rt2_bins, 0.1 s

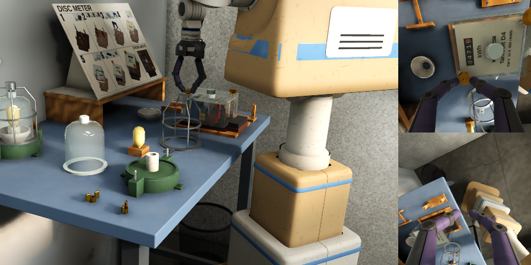R 303 -176 230, 0 0 -100, -96 -27 0, 15, tips 0 -16 146, 0 15 147. L 403 137 125, 0 1 -100, -81 -59 0, 18, tips 0 17 145, 0 -17 146. Base. Camera -777 726 413, 84 -45 -31, -46 -89 5

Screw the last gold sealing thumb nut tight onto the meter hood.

0 128 128 128 128 128 128 225 128 128 128 128 128 128 128 128 128 128 128 128 207 128 130 128 128 126 128 128 128 128
